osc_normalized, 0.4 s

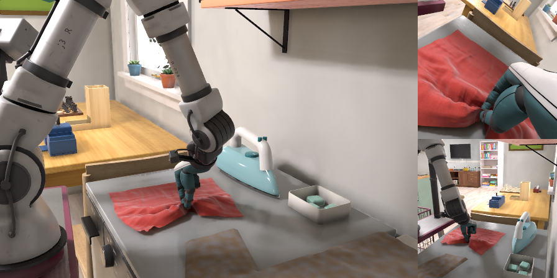R 635 -5 876, 0 0 -100, -5 100 0, 0, tips 15 41 122, 17 54 124, 7 45 63, -10 43 56. Camera 358 -849 1288, 35 89 -27, 93 -37 1

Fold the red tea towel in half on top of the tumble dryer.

[-0.015, 0.261, 0.272, 0.000, 0.000, 0.000, 1.00, 0.000, 0.008, -0.004, 0.000, 0.000, 0.000, 0.000, 0.000, 0.000, 0.000, 0.000, 0.000]
